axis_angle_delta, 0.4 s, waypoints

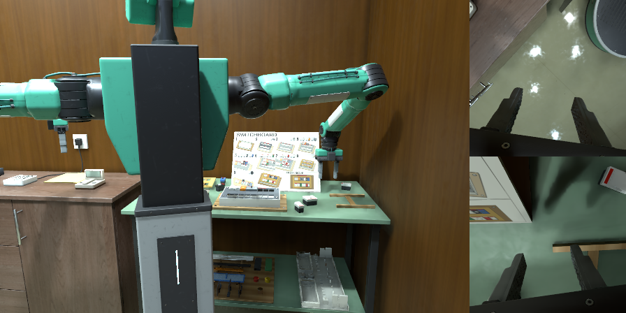R 372 -684 89, -1 1 -100, -18 -98 -1, 56. L 439 412 257, 0 0 -100, -96 -27 0, 62. Base. Camera -902 -2 459, 96 -19 -20, -20 -98 -2

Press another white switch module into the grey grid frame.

right position: 4.3 -11.9 -1.1; rotation: -0.01 0.00 -1.00 27.9
left position: 0.0 0.0 0.0
base: 0.0 0.0 0.0
